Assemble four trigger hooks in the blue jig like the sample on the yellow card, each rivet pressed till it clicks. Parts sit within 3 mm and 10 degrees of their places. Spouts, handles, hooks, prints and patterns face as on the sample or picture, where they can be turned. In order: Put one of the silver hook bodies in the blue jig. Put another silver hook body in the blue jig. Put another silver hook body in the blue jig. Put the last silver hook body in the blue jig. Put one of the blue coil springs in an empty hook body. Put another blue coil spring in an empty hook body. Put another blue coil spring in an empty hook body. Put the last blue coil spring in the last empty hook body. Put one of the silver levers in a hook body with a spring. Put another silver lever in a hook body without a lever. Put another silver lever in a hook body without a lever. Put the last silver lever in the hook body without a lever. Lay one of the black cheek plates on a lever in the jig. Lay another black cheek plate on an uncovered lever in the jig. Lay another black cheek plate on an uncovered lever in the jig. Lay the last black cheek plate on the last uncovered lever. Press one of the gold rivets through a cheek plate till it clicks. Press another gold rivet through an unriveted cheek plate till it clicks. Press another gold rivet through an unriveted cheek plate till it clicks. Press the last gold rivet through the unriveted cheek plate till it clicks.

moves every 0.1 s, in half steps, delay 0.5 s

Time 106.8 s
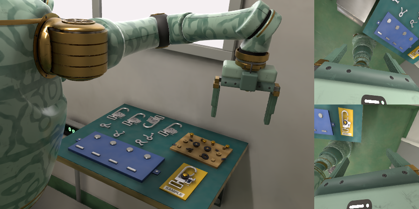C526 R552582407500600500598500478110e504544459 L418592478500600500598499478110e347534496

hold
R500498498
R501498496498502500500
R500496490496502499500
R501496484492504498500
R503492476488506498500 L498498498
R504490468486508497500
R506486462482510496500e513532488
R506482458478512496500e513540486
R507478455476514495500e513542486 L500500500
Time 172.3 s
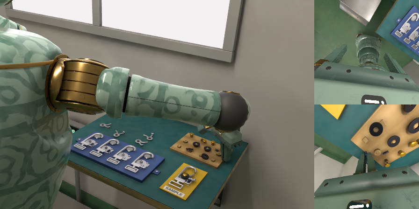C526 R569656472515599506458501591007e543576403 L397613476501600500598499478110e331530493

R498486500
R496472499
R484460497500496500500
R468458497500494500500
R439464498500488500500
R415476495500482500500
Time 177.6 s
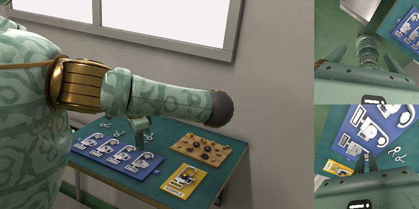C526 R495646469514599504470500596013e539581417 L397613476501600500598499478110e331530493

R543498509502578500500
R543498509502578500500
R543498509502580502500
R543500509504580501500
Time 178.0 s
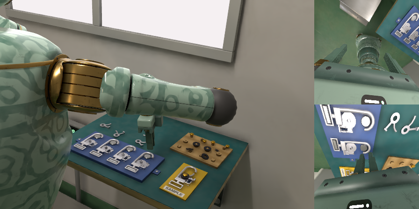C526 R505646471512599497528499596013e540579416 L397613476501600500598499478110e331530493

R543500509504578501500
R543498509502578500500
R543498509502578500500
R543498511502578498500
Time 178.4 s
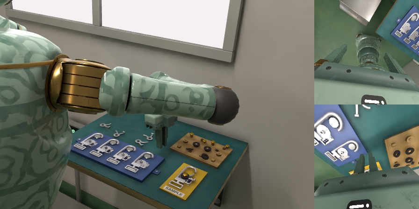C526 R514646473507599492576500565013e541577414 L397613476501600500598499478110e331530493

R541498508502578498500
R541498508504580499500
R543500509504578499500
R543500509502578498500
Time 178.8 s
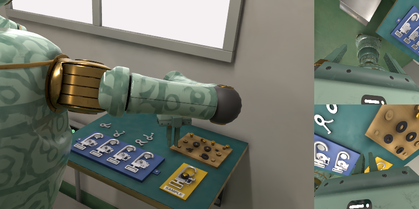C526 R523646476502600491599499512013e542576412 L397613476501600500598499478110e331530493

R543498509502578498500
R541498508503578496500
R541498508501578496500e501488504
R543500509500578498500e500488508
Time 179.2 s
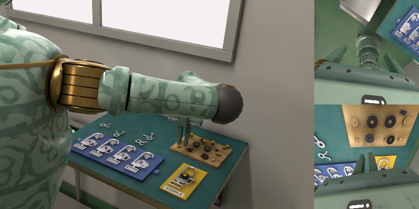C526 R532646478498600494590499455013e542575411 L397613476501600500598499478110e331530493

R543498511502578498500e499498504
R543500509501578496500e498502508
R544500507501578496500
R541498508501578496500
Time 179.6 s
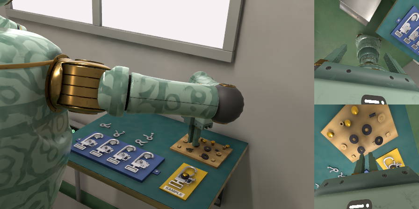C526 R541646480497600497551499414013e542574411 L397613476501600500598499478110e331530493

R541498508498578498500
R541502508498578498500
R541506508499574496500
R533512509501562496500
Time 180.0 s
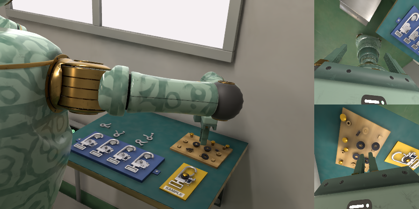C526 R550646482498600499495499400013e542573412 L397613476501600500598499478110e331530493

R524520505500544498500
R514524503500526500500
R506520501
R500514500
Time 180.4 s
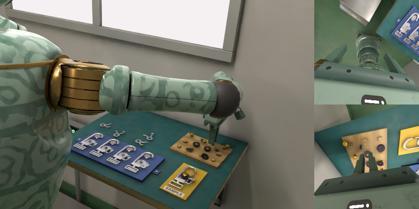C526 R559646484500600500441499419013e541574416 L397613476501600500598499478110e331530493

hold
hold
hold
R500508500
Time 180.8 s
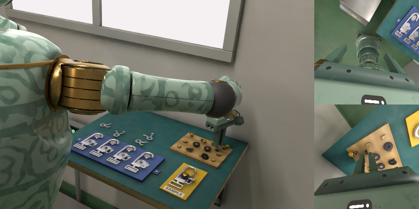C526 R564651485500600499421500439013e540576420 L397613476501600500598499478110e331530493

R498516500
R498516500
R500510498
R500504498
hold
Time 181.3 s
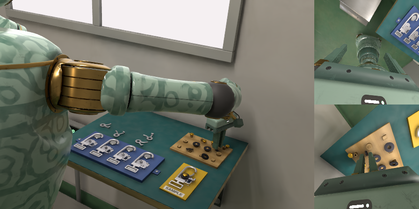C526 R564652485500600500421500439013e539576420 L397613476501600500598499478110e331530493

R498500500
R498500500500500500494
hold
hold
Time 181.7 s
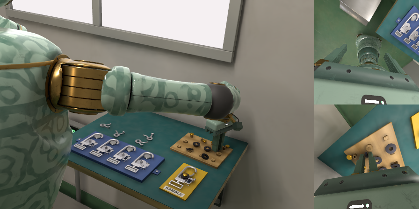C526 R564655485500600499421500439013e539578421 L397613476501600499598499478110e331530493

R500498500
hold
hold
R500486500
R498472500500498498500
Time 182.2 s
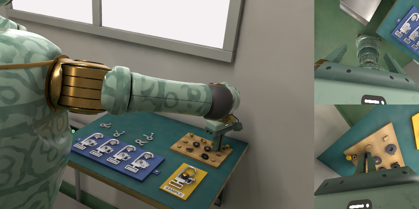C526 R564655485500600499421500439007e539578421 L397613476501600499598499478110e331530493

R495460497500490498500
R489458494500476500500
R480464490500456502500
R472476486498438500500
R466488485500426500500
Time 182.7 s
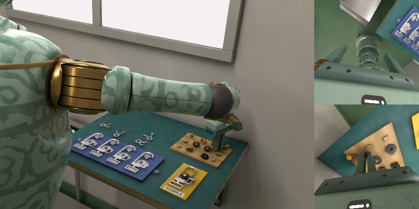C526 R564654485500600500421500439007e539577421 L397613476501600499598499478110e331530493

R465496483500422500500
R465500483500422502500
R464500485498420502500e504492482
R464500485498422500500
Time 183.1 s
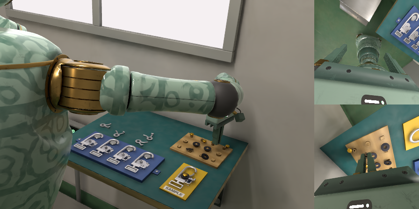C526 R561646484501600500433501426007e541574417 L397613476501600499598499478110e331530493

R464498485500422500500
R465500483500420502500
R465500483500420502500
R465500483500420500500
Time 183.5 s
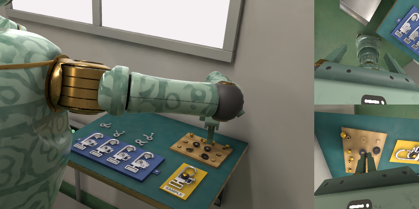C526 R554645481501600500483500402007e542573411 L397613476501600499598499478110e331530493

R464498485500422500500
R464498485500422500500
R464500485498422500500
R467500483498422500500
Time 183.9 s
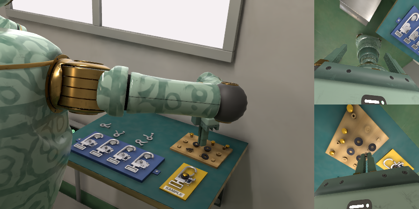C526 R547645477501600500540500408007e543572407 L397613476501600499598499478110e331530493

R465500483500420500500
R464498485500422502500
R464498485500422502500
R464500485500422500500
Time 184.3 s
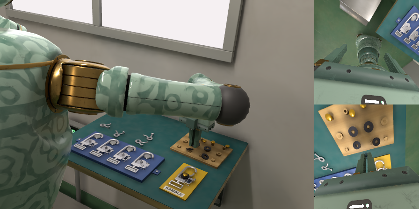C526 R539645474501600500584499446007e543572404 L397613476501600499598499478110e331530493

R465500483500420500500
R464500485498422500500
R464500485498422500500
R464500485500422500500e500494498
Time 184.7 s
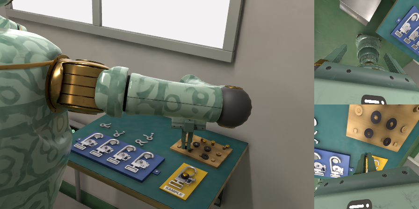C526 R533645471501600500600499493007e544572402 L397613476501600499598499478110e331530493

R465498483500422500500
R465498483500422500500
R464500485500420502500
R464500485500420502500
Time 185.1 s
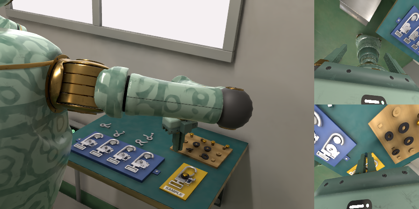C526 R525645467501600500583499556007e544572400 L397613476501600499598499478110e331530493

R465500483500422500500
R465500483500422500500
R464498485500420500500
R464498485500420500500
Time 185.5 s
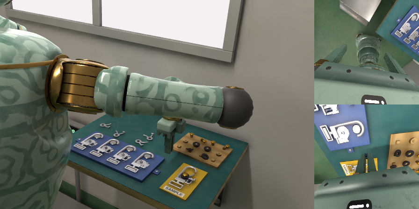C526 R517645464501600500540499592007e544572399 L397613476501600499598499478110e331530493

R464500485500422500500
R466506485500424500500
R468510485500430500500
R476518489500448500500
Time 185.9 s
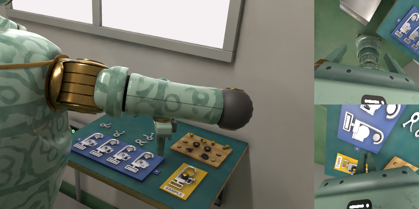C526 R510645461501600500482500598007e544572399 L397613476501600499598499478110e331530493

R485524493500466500500
R493526496500484500500
R498520498500494500500
R500510498
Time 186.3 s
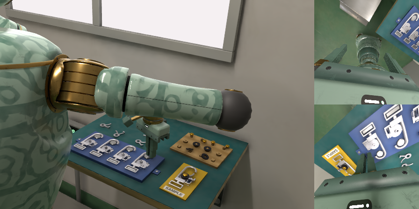C526 R502646457501600500431500573007e543574400 L397613476501600500598499478110e331530493

hold
R500500500
hold
hold
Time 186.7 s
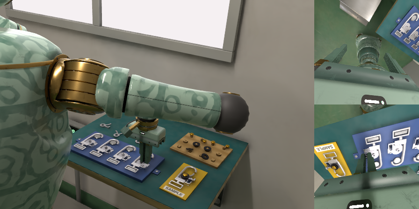C526 R499650456501600500414501550007e543576402 L397613476501600500598499478110e331530493

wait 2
R500500500
R500504500
R500506500
R498506500
R498504500
R500504498
R500502498
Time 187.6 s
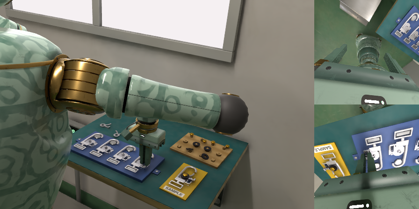C526 R499652456501600500413501550007e543577402 L397613476501600500598499478110e331530493

hold
hold
R500500500500500500503
hold
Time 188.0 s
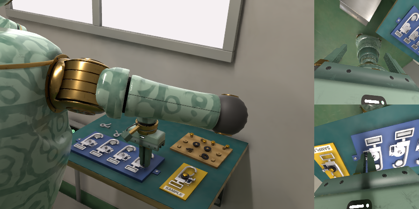C526 R499653456501600500413501550007e543578402 L397613476501600500598499478110e331530493

R500494500
R500482500
R499472504500502500500
R499468514500508500500
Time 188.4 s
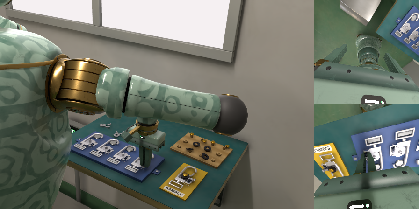C526 R499654456501600500413501550007e543578402 L397613476501600500598499478110e331530493

R497472532500516500505e499494526
R497480553500524500500
R495490564500530500500
R496496571500534500500
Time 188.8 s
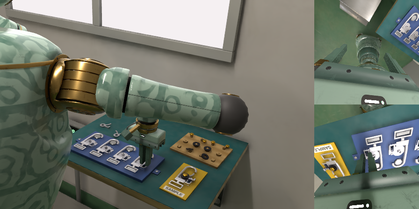C526 R499651456501600500414501550010e543577402 L397613476501600499598499478110e331530493

R497496573500534500500
R495498573500534500500
R495502573500534500500
R496510571502534500500
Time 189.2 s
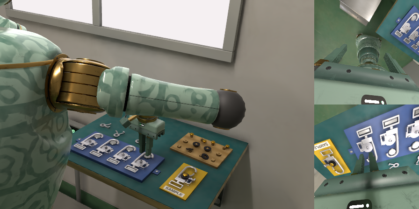C526 R499646464501600500421501561015e542576407 L397613476501600500598499478110e331530493

R497518556502528498500
R498528540502520498500
R499530522500510500500
R500524508500504500500
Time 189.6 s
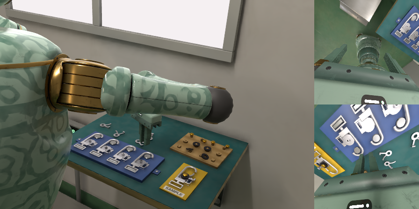C526 R498646480501600500439501579015e539580420 L397613476501600500598499478110e331530493

R500514500
hold
hold
hold
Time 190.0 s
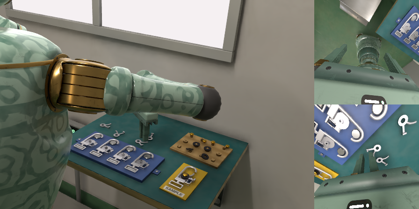C526 R497651491501600500455501589015e534583429 L397613476501600500598499478110e331530493

R500508500
R500518498
R500518498
R500510500
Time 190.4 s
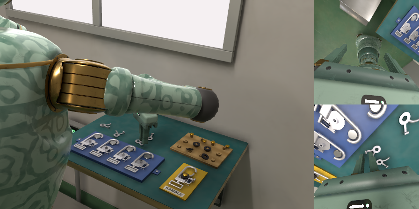C526 R497653491501600500455501589015e533585430 L397613476501600500598499478110e331530493

R500504500
hold
hold
R498500500500500500485
